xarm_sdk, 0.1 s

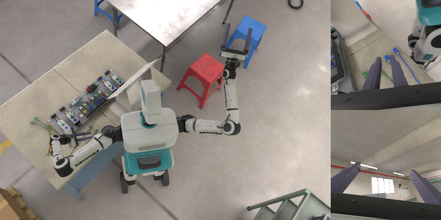R 382 -535 862, 74 -25 63, -13 -96 -23, 128. L 179 386 103, 24 -77 -59, -97 -21 -13, 22. Base. Camera -562 187 1995, 41 -18 -90, -19 -98 10
right.set_servo_cartesian([381.7, -534.6, 861.7, -20.6, -48.1, -172.2])
right.set_gripper_position(850)
left.set_servo_cartesian([178.8, 385.7, 103.1, -167.7, -52.9, -87.8])
left.set_gripper_position(147)
base.move(0.0, 0.0, 0.0)

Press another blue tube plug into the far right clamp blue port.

right.set_servo_cartesian([382.2, -534.5, 861.5, -20.6, -48.1, -172.2])
left.set_servo_cartesian([180.2, 381.6, 83.3, -179.4, -52.3, -70.0])
